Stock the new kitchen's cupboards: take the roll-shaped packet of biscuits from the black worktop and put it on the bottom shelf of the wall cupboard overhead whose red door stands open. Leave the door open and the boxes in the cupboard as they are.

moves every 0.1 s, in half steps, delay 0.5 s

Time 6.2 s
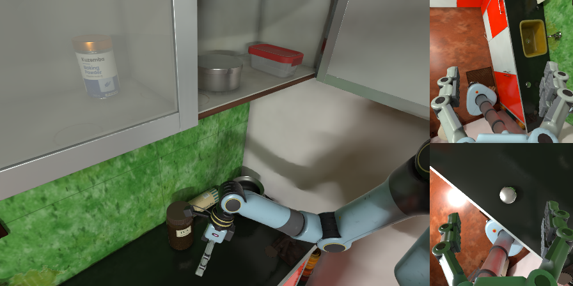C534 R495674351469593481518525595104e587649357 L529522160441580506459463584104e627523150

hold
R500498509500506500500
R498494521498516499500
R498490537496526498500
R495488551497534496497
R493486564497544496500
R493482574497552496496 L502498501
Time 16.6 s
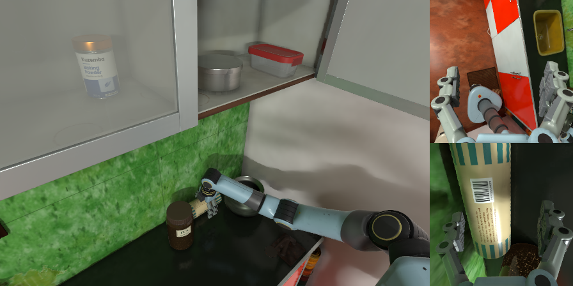C534 R493723443488597523562526426096e571676395 L529579160441580506459463584104e626581150

hold
hold
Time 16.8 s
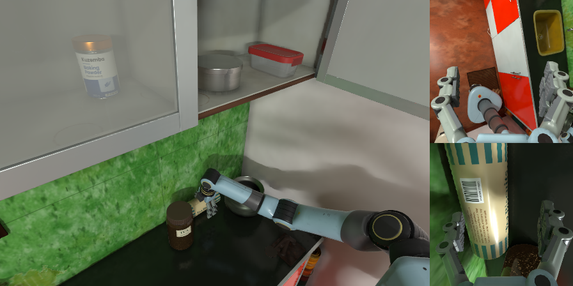C534 R493723444487596523562526426096e571676395 L529579160441580506459463584104e626581150

hold
hold
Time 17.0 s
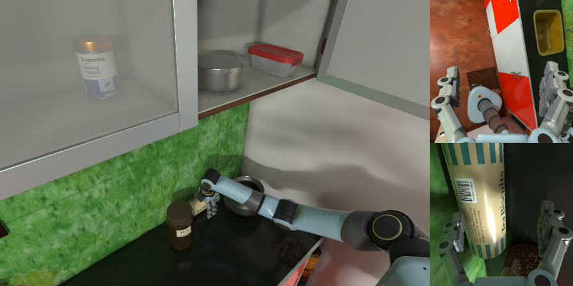C534 R493723444487596524562526426096e571676395 L529579160441580506459463584104e626581150

hold
hold
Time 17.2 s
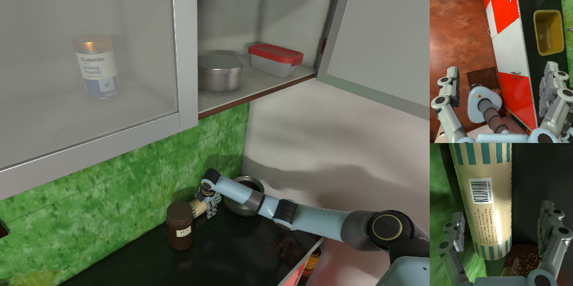C534 R493723444487596524562526426096e571676395 L529579160441580506459463584104e626581150

hold
hold
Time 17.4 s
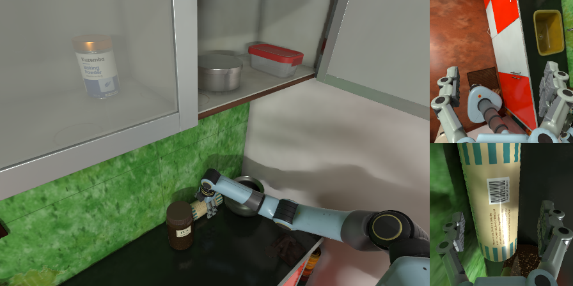C534 R493723444487596524562526426096e571676395 L529579160441580506459463584104e626581150

hold
hold
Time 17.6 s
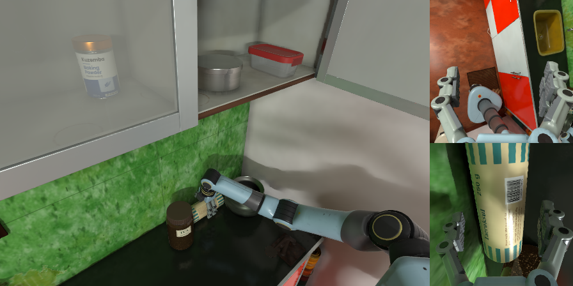C534 R493723444487596524562526426096e571676395 L529579160441580506459463584104e626581150

hold
hold
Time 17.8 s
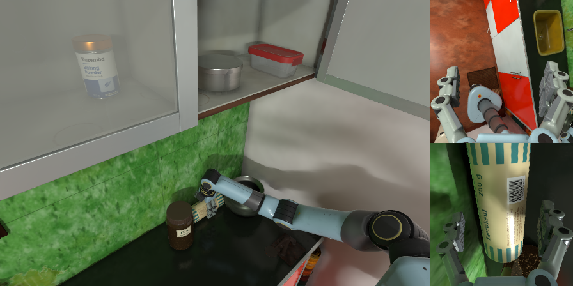C534 R493723444487596524562526426096e571676395 L529579160441580506459463584104e626581150

hold
hold
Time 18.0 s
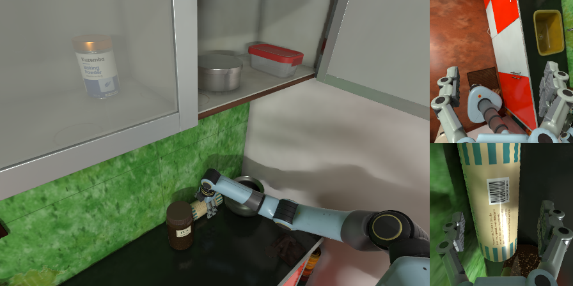C534 R493723444487596524562526426096e571676395 L529579160441580506459463584104e626581150

hold
hold
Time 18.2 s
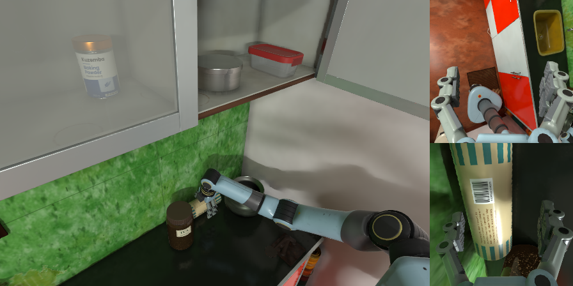C534 R493723444487596524562526426096e571676395 L529579160441580506459463584104e626581150

hold
hold
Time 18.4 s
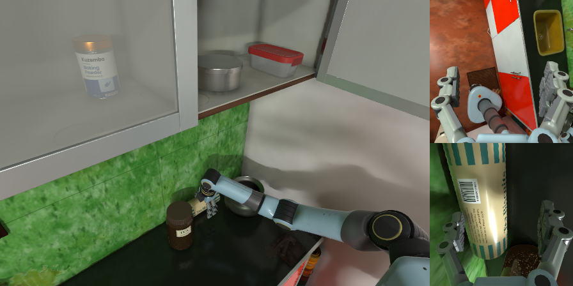C534 R493723444487596524562526426096e571676395 L529579160441580506459463584104e626581150

hold
hold
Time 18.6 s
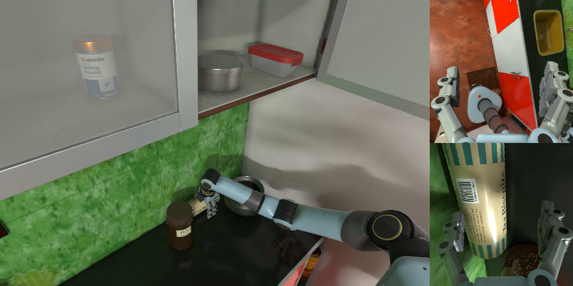C534 R493723444487596524562526426096e571676395 L529579160441580506459463584104e626581150

hold
hold
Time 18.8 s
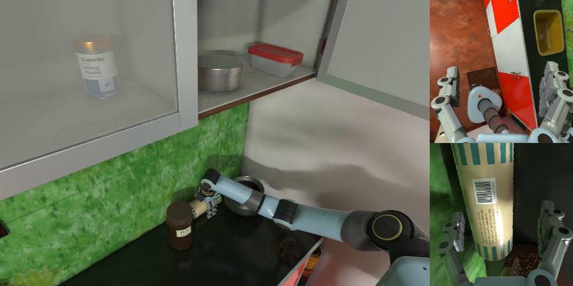C534 R493723444487596524562526426096e571676395 L529579160441580506459463584104e626581150

hold
hold
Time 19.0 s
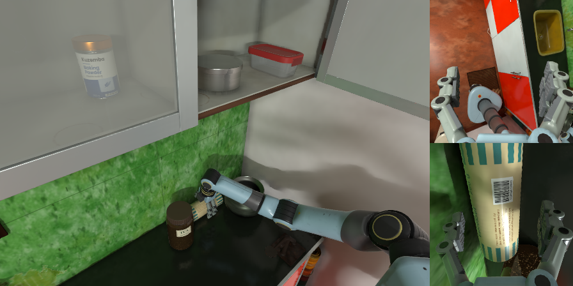C534 R493723444487596524562526426096e571676395 L529579160441580506459463584104e626581150

hold
hold
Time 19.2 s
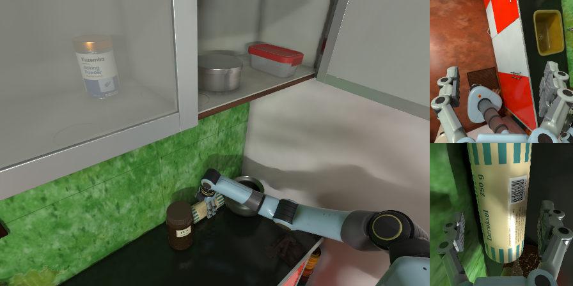C534 R493723444487596524562526426096e571676395 L529579160441580506459463584104e626581150

hold
hold
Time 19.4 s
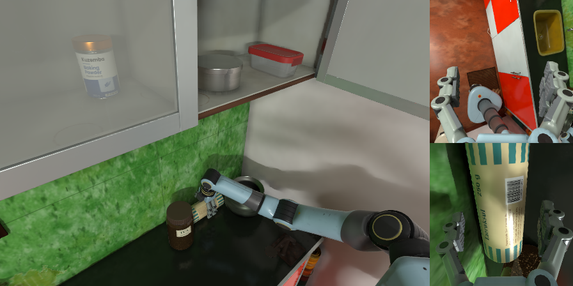C534 R493723444487596524562526426096e571676395 L529579160441580506459463584104e626581150

hold
hold
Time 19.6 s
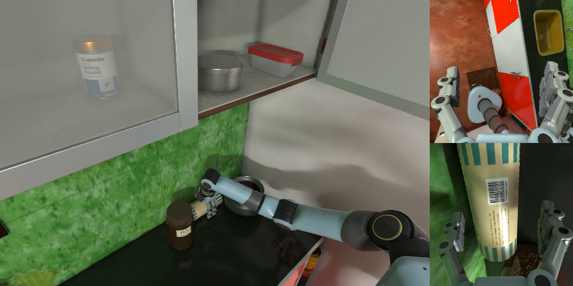C534 R493723444487596524562526426096e571676395 L529579160441580506459463584104e626581150

hold
hold
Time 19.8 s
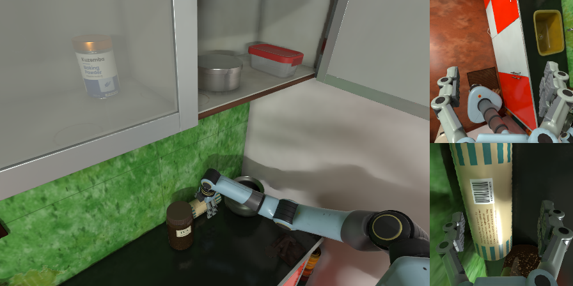C534 R493723444487596524562526426096e571676395 L529579160441580506459463584104e626581150

hold
hold
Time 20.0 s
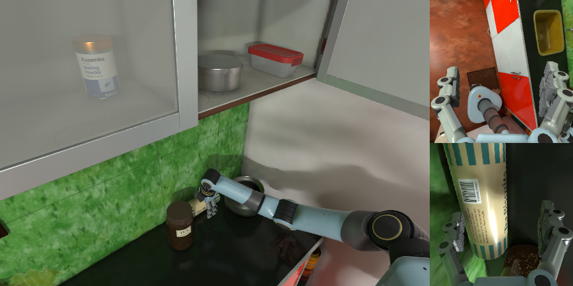C534 R493723444487596524562526426096e571676395 L529579160441580506459463584104e626581150

hold
hold
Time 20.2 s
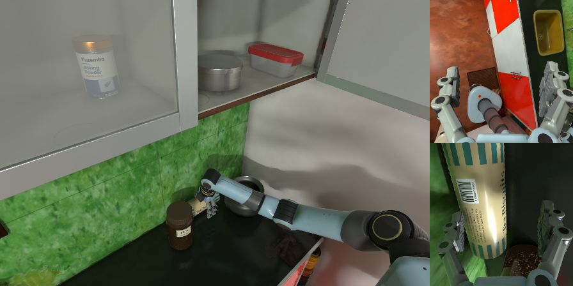C534 R493723444487596524562526426096e571676395 L529579160441580506459463584104e626581150

hold
hold
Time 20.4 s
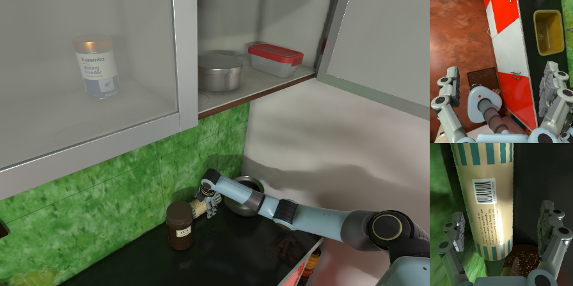C534 R493723444487596524562526426096e571676395 L529579160441580506459463584104e626581150

hold
hold
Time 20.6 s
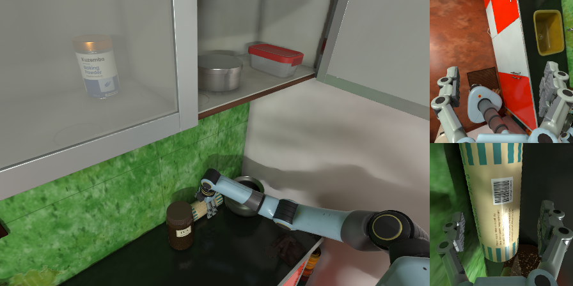C534 R493723444487596524562526426096e571676395 L529579160441580506459463584104e626581150

hold
hold
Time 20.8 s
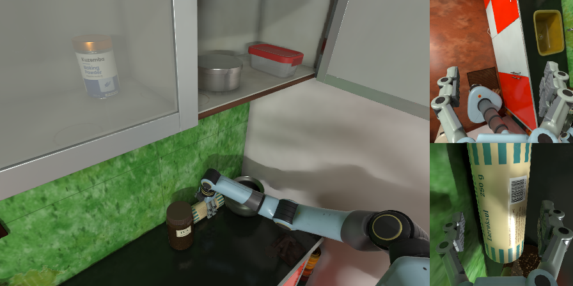C534 R493723444487596524562526426096e571676395 L529579160441580506459463584104e626581150

hold
hold
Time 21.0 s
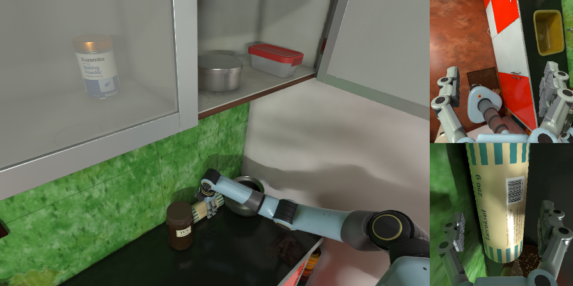C534 R493723444487596524562526426096e571676395 L529579160441580506459463584104e626581150

hold
hold
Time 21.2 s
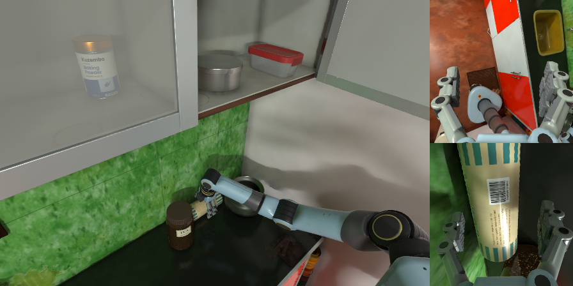C534 R493723444487596524562526426096e571676395 L529579160441580506459463584104e626581150

hold
hold
